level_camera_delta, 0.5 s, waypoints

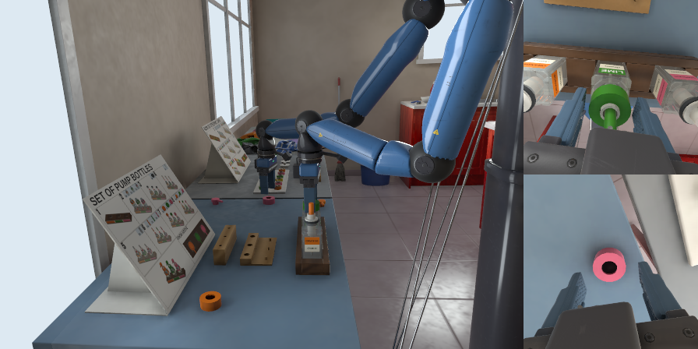R 4 440 1453, -1 100 0, 36 0 93, 66. L 121 369 1045, 1 100 1, 21 -1 98, 59. Base. Camera 499, -1 26 97, 100 5 0

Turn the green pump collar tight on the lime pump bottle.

R500500500 L499500500499376499472 B500500500
